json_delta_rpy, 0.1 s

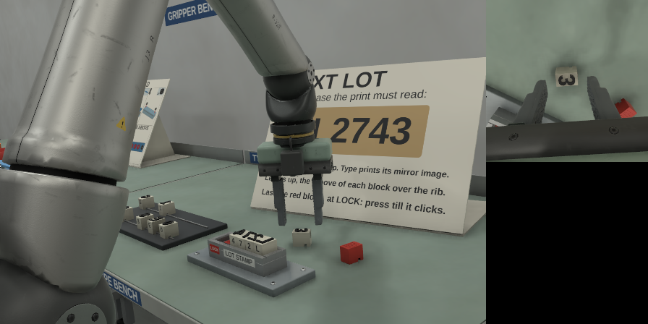R 499 168 898, 0 0 -100, 60 -80 0, 47. Camera -65 -405 1150, 61 77 -19, 76 -64 -10

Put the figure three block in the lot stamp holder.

{"arm": {"position": {"x": -0.3, "y": 0.2, "z": -7.4}, "rotation": {"roll": 0.0, "pitch": 0.0, "yaw": -0.5}}}
